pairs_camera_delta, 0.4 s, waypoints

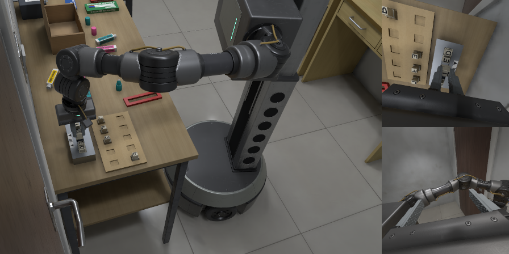R -8 -449 1131, 16 81 -56, -96 1 -27, 110. L -360 16 1218, -14 64 76, -92 19 -33, 16. Base. Camera 1070, 14 -64 -76

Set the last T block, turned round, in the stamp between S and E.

R: position x=+0 y=+0 z=+0 | L: position x=+0 y=+3 z=+4 rotation rx=-0.2 ry=+0.1 rz=+0.1 grip=-5 | base forward=+0 left=+0 turn_left=+0.0
